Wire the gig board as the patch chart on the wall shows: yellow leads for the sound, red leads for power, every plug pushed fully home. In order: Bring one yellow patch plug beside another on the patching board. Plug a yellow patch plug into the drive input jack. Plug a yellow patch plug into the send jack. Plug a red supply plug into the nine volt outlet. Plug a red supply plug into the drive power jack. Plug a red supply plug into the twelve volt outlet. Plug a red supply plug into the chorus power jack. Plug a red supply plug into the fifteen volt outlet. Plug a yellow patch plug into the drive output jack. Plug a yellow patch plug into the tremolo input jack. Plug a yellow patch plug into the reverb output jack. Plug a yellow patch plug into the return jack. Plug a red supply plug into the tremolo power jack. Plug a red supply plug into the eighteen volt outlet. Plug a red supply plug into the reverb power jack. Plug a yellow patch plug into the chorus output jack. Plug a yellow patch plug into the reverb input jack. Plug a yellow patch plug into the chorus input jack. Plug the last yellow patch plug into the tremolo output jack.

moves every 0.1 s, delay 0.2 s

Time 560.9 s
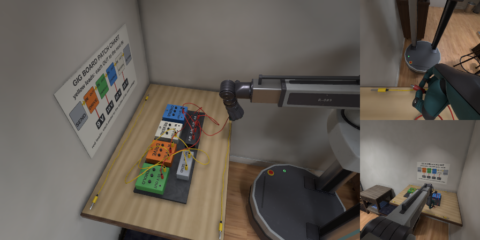C546 R565693452481579559572551454000t518537604i520558604m507532570r492528564l483531556e575636428

R493490478505496509500t501507495i500493496
R492489479505496509500t501505497i500495498
R490489480505497510500
R488489482505497511500i501495497
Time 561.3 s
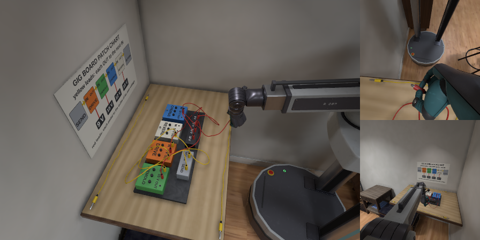C546 R561687440467570564567565464000t519537604i519558604m507532570r492528564l483531556e581632414

R488490484504497511500
R487489485504498511500
R486489486504498511500
R484490487503498511500
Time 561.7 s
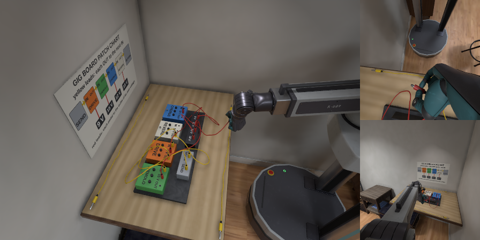C546 R556682433454559567557577471000t519537604i519558604m507532570r492528564l483531556e585630405

R484491488503499511500
R484490489503499511500
R484490490502498511500
R483490491502499511500
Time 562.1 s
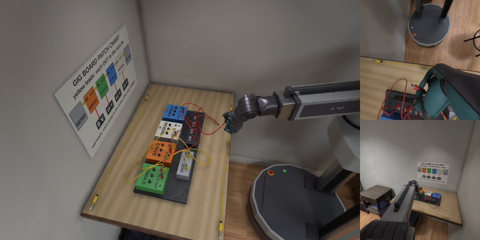C546 R549677427445548569544586476000t519537604i519558604m507532570r492528564l483531556e586628399

R483491491502499512500
R483491492501499512500
R484490493501499511500t500506496i501494496
R484490493501499511500t500505497i501495497
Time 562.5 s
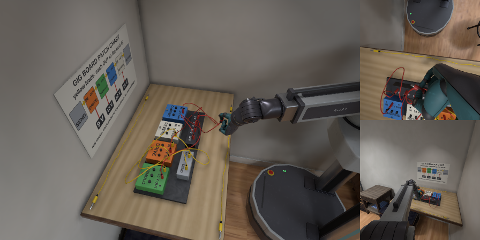C546 R541673423437536569529593478000t519537604i519558604m507532570r492528564l483531556e586627395

R484491494501499512500
R484491495500499512500i501494497
R484491496500499511500t501506496i501493497
R485490496500499511500t501505496i501494497
